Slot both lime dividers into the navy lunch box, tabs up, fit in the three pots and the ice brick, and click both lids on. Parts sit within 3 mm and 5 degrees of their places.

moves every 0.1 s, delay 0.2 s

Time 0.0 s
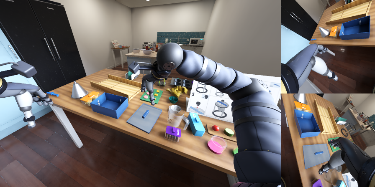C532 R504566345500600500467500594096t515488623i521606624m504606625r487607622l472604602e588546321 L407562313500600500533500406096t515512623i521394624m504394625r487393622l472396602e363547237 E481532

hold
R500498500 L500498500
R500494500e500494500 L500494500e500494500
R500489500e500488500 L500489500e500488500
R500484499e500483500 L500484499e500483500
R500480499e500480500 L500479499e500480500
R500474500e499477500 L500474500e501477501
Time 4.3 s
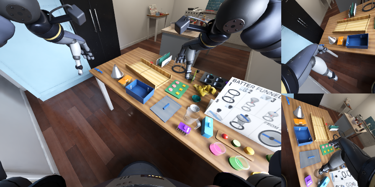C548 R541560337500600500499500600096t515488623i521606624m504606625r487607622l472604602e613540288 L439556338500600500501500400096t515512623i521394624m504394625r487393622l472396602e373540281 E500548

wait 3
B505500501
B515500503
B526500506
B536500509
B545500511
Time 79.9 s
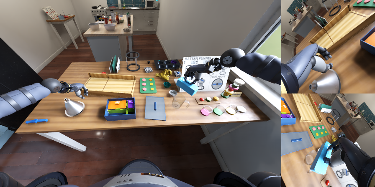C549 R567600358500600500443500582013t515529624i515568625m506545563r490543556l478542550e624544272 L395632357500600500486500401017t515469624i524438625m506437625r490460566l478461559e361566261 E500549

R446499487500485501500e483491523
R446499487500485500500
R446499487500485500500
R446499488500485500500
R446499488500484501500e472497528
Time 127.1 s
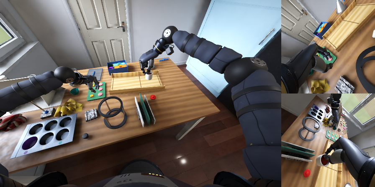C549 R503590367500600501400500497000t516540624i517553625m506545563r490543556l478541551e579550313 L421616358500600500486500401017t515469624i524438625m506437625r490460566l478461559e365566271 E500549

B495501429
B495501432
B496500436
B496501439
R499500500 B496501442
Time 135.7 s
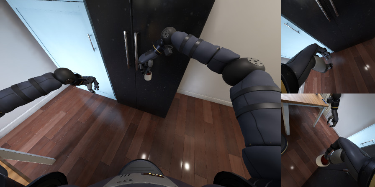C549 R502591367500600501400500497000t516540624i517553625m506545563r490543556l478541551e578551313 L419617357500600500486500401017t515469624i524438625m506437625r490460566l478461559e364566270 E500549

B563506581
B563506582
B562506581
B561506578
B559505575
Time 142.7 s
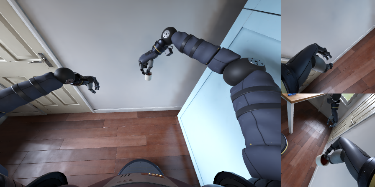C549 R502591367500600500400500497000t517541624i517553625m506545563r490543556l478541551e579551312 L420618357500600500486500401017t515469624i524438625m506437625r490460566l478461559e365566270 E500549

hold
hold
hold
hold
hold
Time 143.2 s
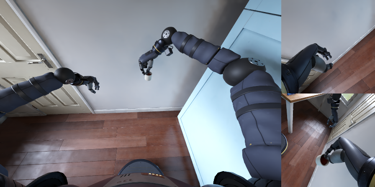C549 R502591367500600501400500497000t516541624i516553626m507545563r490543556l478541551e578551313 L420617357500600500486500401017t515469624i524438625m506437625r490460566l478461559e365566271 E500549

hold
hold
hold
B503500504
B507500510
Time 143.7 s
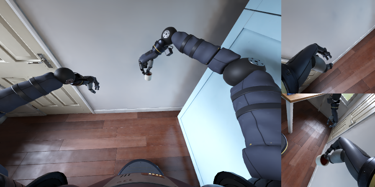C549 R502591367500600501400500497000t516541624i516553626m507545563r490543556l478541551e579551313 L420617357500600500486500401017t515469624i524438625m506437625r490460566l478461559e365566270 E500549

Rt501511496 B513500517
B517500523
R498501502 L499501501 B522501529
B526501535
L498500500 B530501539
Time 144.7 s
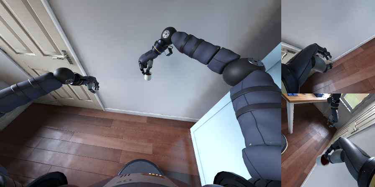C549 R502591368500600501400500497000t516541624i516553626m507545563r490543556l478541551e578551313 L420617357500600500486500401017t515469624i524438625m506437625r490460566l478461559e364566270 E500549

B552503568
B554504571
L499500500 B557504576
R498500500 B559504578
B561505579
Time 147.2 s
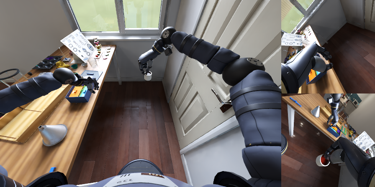C549 R502591367500600500400500497000t516541624i516553626m507545563r490543556l478541551e578551313 L420618357500600500486500401017t515469624i524438625m506437625r490460566l478461559e365566269 E500549

R501499498 B525501527
B521501522
B516501516
R502499499 L502499499 B512501512
B507501507
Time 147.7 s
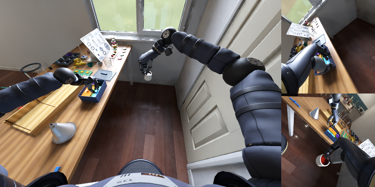C549 R502591367500600500400500497000t516541624i516553626m507545563r490543556l478541551e579551313 L420618357500600500486500401017t515469624i524438625m506437625r490460566l478461559e365566270 E500549

hold
hold
hold
hold
hold
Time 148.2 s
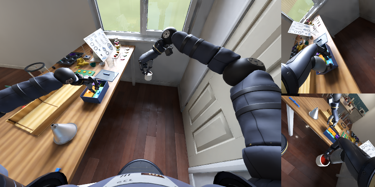C549 R502591367500600500400500497000t516541624i516553626m507545563r490543556l478541551e578551313 L420618357500600500486500401017t515469624i524438625m506437625r490460566l478461559e365566270 E500549

hold
hold
Rt501510496i502489496
hold
hold
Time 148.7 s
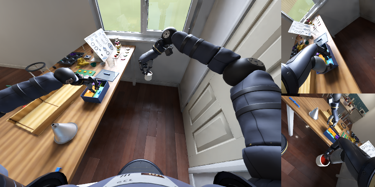C549 R502591367500600501400500497000t516541624i516553626m507545563r490543556l478541551e579551313 L420618357500600500486500401017t515469624i524438625m506437625r490460566l478461559e365566270 E500549

B501500501
B506500506
B515500515
B526500524
B535501530
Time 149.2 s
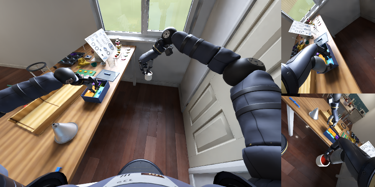C549 R502591368500600501400500497000t515540624i517553626m507545563r490543556l478541551e578551313 L420617357500600500486500401017t515469624i524438625m506437625r490460566l478461559e365566271 E500549

L498503504 B544501537
R499501503 B551501546
R499500501 L499500500 B557502553
R498500500 B561502561
B564503564
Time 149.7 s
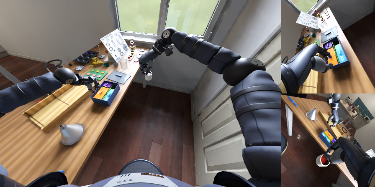C549 R502591368500600501400500497000t515540624i517553626m507545563r490543556l478541551e578551313 L420617357500600500486500401017t515469624i524438625m506437625r490460566l478461559e365566270 E500549

B565503566
B565503567
B563503565
B559503562
B553502556
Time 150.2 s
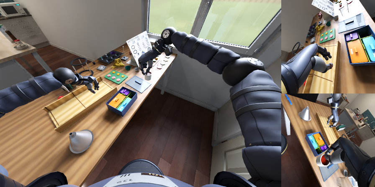C549 R502591367500600500400500497000t515540624i517553626m507545563r490543556l478541551e578551313 L420618357500600500486500401017t515469624i524438625m506437625r490460566l478461559e365566269 E500549

B546502549
B538501542
B530501532
B520500521
R502498498 L502498498 B509500511
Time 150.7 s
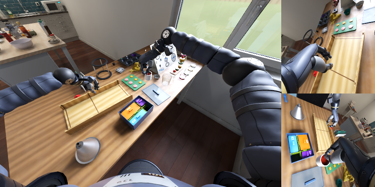C549 R502591367500600500400500497000t515540624i517553626m507545563r490543556l478541551e578551312 L420618357500600500486500401017t515469624i524438625m506437625r490460566l478461559e365566269 E500549

R503498497 L503498498
hold
hold
hold
hold
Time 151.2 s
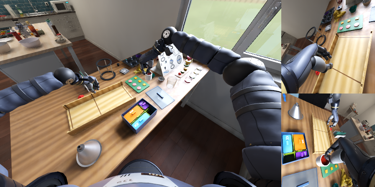C549 R502591367500600501400500497000t515540624i517553626m506545563r490543556l478541551e578551313 L420617357500600500486500401017t515469624i524438625m506437625r490460566l478461559e365566270 E500549

hold
hold
hold
hold
R501507494
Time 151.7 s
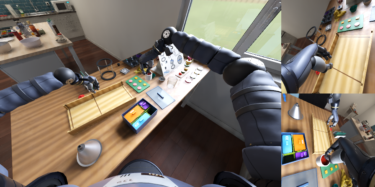C549 R502591367500600501400500497000t515540624i517553626m507545563r490543556l478541551e579551313 L420617357500600500486500401017t515469624i524438625m506437625r490460566l478461559e365566270 E500549

R503516487
R506525478500502500500
R507531472500503500500
R508536467499504500500e528511487
R507537467499505500500e526510486
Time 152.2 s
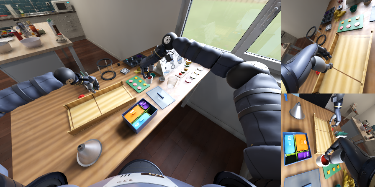C549 R504597362500600501400500498000t515540624i517553626m507545563r490543556l478541551e584554311 L420618357500600500486500401017t515469624i524438625m506437625r490460566l478461559e365566270 E500549

R507537467499505499500
R507537467499504499500
R507534469499503500500
R506530474499503500500
R504524482
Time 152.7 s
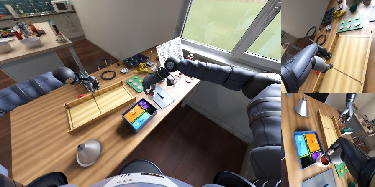C549 R508616345501600499400501506000t515540624i517553626m507545563r490543556l478541551e597560304 L420617357500600500486500401017t515469624i524438625m506437625r490460566l478461559e365566270 E500549

R501517491
R500509497
hold
hold
hold
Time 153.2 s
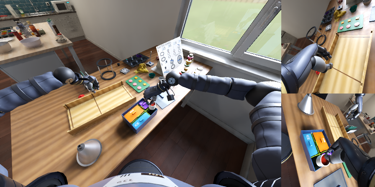C549 R509628336501600498400501509000t515540624i517553626m507545563r490543556l478541551e601565300 L420617357500600500486500401017t515469624i524438625m506437625r490460566l478461559e365566270 E500549

R501508500501501500500
R501518500502502501500e500504499
R500525499
R500527500
R500529500
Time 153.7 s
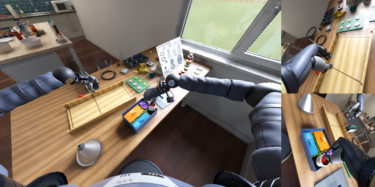C549 R509632336501600500400501510000t515540624i517553626m507545563r490543556l478541551e601566300 L420617357500600500486500401017t515469624i524438625m506437625r490460566l478461559e365566270 E500549

R501528500
R500526500
R500522500
R500516500
R500511500
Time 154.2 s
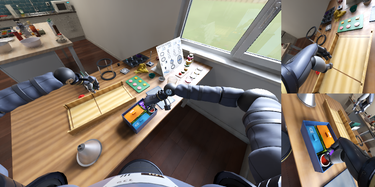C549 R509647336500600500401500510000t515540624i517553626m507545563r490543556l478541551e599574300 L420617357500600500486500401017t515469624i524438625m506437625r490460566l478461559e365566270 E500549

hold
hold
R501502500
hold
Rt502508498i501492497
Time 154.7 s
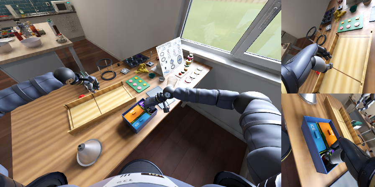C549 R509651337500600500401500510000t515541624i517553626m507545563r490543556l478541551e598577300 L420617357500600500486500401017t515469624i524438625m506437625r490460566l478461559e365566270 E500549

R501501500t500503499i500497499
R501500500t500499500i500501500
R500500500t500498500i500502500
R500500500t500497500i500504500
Rt500497500
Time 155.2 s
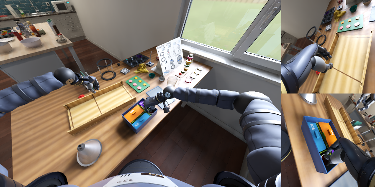C549 R509651337500600500401500510000t515539624i516553626m507545563r490543556l478541551e599577300 L420617357500600500486500401017t515469624i524438625m506437625r490460566l478461559e365566270 E500549

Ri499504500
hold
hold
Ri500504501 Li500499500
Lt500505501i500493502m500503497
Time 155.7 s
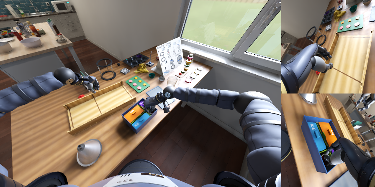C549 R509651337500600500401500510000t515536624i516556625m507545563r490543556l478541551e598577300 L420617357500600500486500401017t515469624i524438625m506437625r490460566l478461559e365566270 E500549

Lt500518503i498479503m499514485
Lt500532501i496467501m499520467
Ri499504501 Lt500537498i493466497m500515457
Lt500527496i494477495m501504468
Ri499504501 Li495489497m501499482
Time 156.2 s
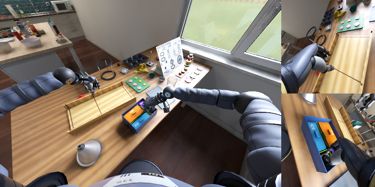C549 R509651337500600500401500510000t515536624i516557625m507545563r490543556l478541551e598577300 L420617357500600500486500401036t515485627i522417629m505451610r490460566l478461559e365566270 E500549

Lm500499493
hold
Ri499504501
hold
Ri500505501
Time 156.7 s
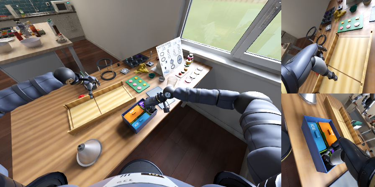C549 R509651336500600500401500510000t515536624i516557625m507545563r490543556l478541551e599577300 L420617357500600500486500401072t515512623i515395623m506456574r490460566l478461559e365566270 E500549

R499498500 L498501501t500491501i500511502
R499490500 L489504504t500484501i500518502
R500480500e502487502 L478507508500499500500t500485501i500517501
R501470500 L465511513500497500500t500488500i500512500
R503467499500503500500i499498500m500500502r500499502l501498502 L457515516500495500500t500487500i500512500
R509473497500513500500i500497499m500499507r500498506l501498505 L453516518500493500500t500486500i500513500
R516482496500524500500t500499500m500499505r500498505l500499504 L452516519501492500500t500488500i500512500
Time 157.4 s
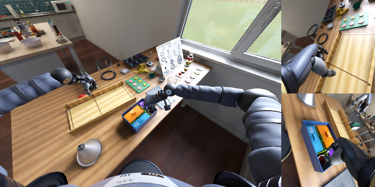C549 R510644337500600500401500510002t515536624i516562626m507545563r490543556l478541551e600572300 L412620360500600500487500401046t515496624i515414625m506456574r490460566l478461559e364567269 E500549

R517490495500530500500m500498506r500497504l500499503 L453517519501492500500t500490500i500510500
R515494495499532500500m500498504r500499505l500500502 L453518518501492500500t500491500i500505500
R514496496499532500500m500499504 L453521518500492500500t500501500i500502500
R513496497500532501500l501500502 L455524518500493501500t500497499i500506499m500500499
R514497498500532501500r500500502 L461528516500495501500t500498500i499502500m501500500e510510514
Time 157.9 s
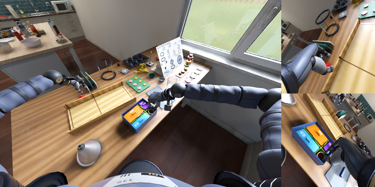C549 R516635335501600500413500550001t515535624i516559625m507542570r490540562l478539556e609567294 L386630370501600500501500400021t515478625i515429625m506456574r490460566l478461559e365569269 E500549

R515497497500530500500m500501501r500500501l500500502 L470529512501497501500t500494499i500505499e510511514
R513497497500524500500m500501501l500500502 L483525507t501488498i501510498m500500497r500500497l501499498e508509510
R510498497500516500500m500501501 L494520502t500498500i500503500m499500500r499500500l501500500
R506499498500508500500m500501501 L499510500t500502501i500496501r500500501
L500503500m500500502
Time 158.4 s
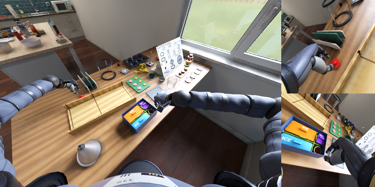C549 R524633333500600500451500587001t515535624i516559625m507543573r490540566l478539559e613571288 L368644377500600500509500400012t515473624i515435624m507456573r490460565l479461559e370575276 E500549

Ll500500501
hold
hold
hold
L499508502
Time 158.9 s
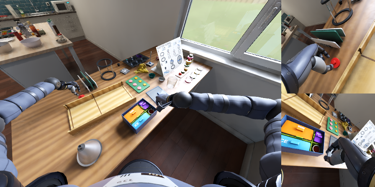C549 R525633332500600500458500591001t515535624i516559625m507544574r490540566l479539559e613572288 L368647378500600500509500400016t515474625i516432625m506456574r490460566l479461560e371576277 E500549

L498516503
L499521503
L499521502500499499500
L499517500
L500511500500500500500
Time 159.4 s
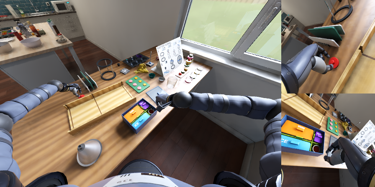C549 R525633332500600500457500590001t515535624i516559625m507544574r490540566l479539559e613572288 L367653379500600500509500400016t515474625i516432625m506456574r490460566l479461560e373579279 E500549

L500505500
hold
hold
L500500500t500494500i499504500
Li499505500
Lt500494500i500505500
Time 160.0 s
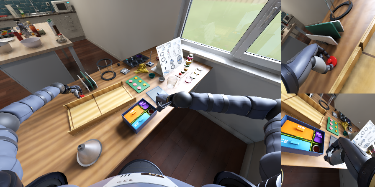C549 R525633332500600500457500590001t515535624i516559625m507544574r490540566l479539559e613572288 L367658379500600500509500400016t515474625i516432625m506456574r490460566l479461560e375582280 E500549

Lt500495500i501506500
Lt500495500i501506500
Lt500495500i500506500
Lt501494498i501506498r500500499l500500499
Lt501488495i502512495m500500497r500500497l500500497
